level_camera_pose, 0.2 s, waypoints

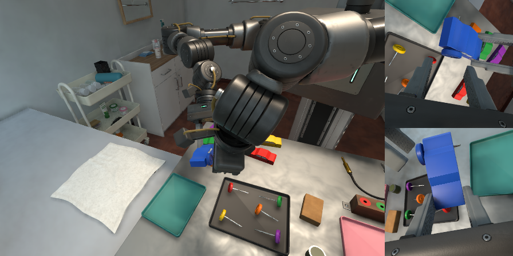R 23 363 385, -3 64 -77, -91 30 28, 40. L 40 323 300, -12 89 44, 13 -42 90, 46. Camera 517, -4 61 79, 100 6 0
R506591346497564423409530528040 L510581325488589544513458590046

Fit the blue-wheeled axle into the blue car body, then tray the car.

R505592346496565424409529530000 L515573321
